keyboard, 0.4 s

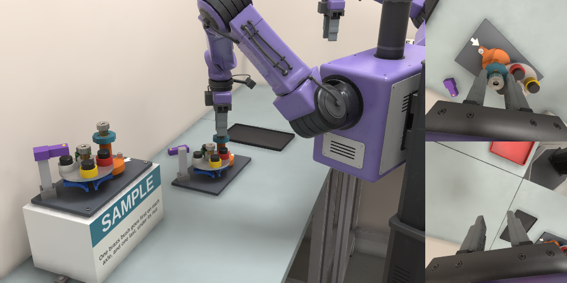R 396 328 1616, 0 100 0, 13 0 -99, 40. L 18 523 1266, 0 100 0, 10 0 -100, 33. Base. Camera 653, -1 41 91, 100 1 0

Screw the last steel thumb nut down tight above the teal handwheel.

L> q2 x17
